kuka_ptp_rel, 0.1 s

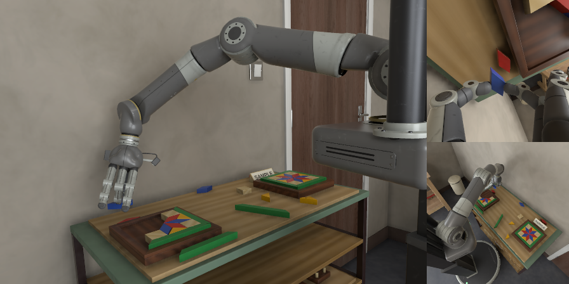R joints -33 68 18 57 -16 62 -143, 559 544 879, -15 25 -96, -95 23 21, 22, tips 0 -25 158, 30 112 167, 0 21 160, -30 115 165. Torso joints 828. Base. Camera -400 635 1182, 91 -39 -14, -40 -92 -5

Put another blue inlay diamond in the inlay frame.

PTP_REL {A1 -0.78, A2 -2.57, A3 -1.63, A4 4.95, A5 3.10, A6 -5.88, A7 9.40}
GRIP(7.7)
SET_ring({ring_x 0.0, ring_y -2.2, ring_z 1.1})
